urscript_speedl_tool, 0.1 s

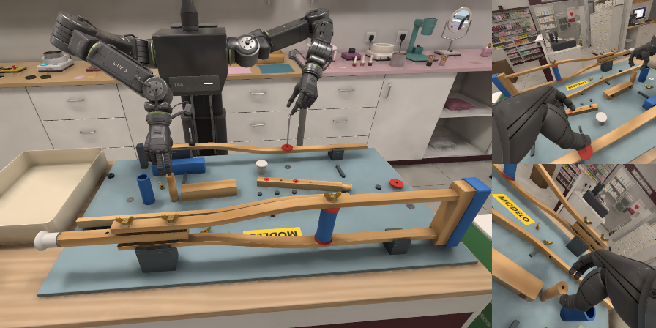R -220 420 620, 0 100 0, 7 0 -100, 36, tips 13 15 104, 20 64 105, 6 63 105, -9 34 55, -18 33 50. L 142 339 832, -50 86 -4, -7 0 100, 32, tips 13 -8 105, 13 -69 105, 5 -37 62, -8 -34 55, -18 -33 50. Base. Camera 551, -1 55 83, 100 1 0

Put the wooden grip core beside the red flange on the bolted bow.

speedl(in_tool([0.003, 0.000, 0.064, 0.02, 0.04, 0.00]), a=5) # right
rq_move(142) # right
set_thumb([0.000, 0.000, 0.000]) # right
set_index([0.000, 0.000, 0.000]) # right
set_middle([0.000, 0.000, 0.000]) # right
set_ring([0.000, 0.000, 0.000]) # right
set_little([0.000, 0.000, 0.000]) # right
speedl(in_tool([0.000, 0.000, 0.000, 0.00, 0.00, 0.00]), a=5) # left
rq_move(151) # left
set_thumb([0.000, 0.000, 0.000]) # left
set_index([0.000, 0.000, 0.000]) # left
set_middle([0.000, 0.000, 0.000]) # left
set_ring([0.000, 0.000, 0.000]) # left
set_little([0.000, 0.000, 0.000]) # left
set_base([0.000, 0.000, 0.00])
